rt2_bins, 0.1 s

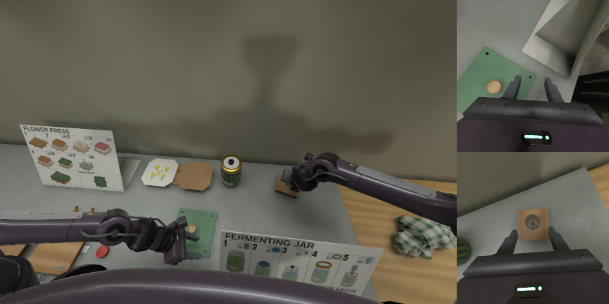R 524 -232 951, 47 -14 -87, -29 -96 0, 64. L 236 130 927, 5 -59 -80, -92 -35 20, 50. Base. Head 6 50. Camera 131 8 1594, 63 6 -77, 10 -100 0

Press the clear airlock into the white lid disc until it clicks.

0 128 128 128 128 128 128 106 111 130 127 136 123 133 140 128 128 128 128 128
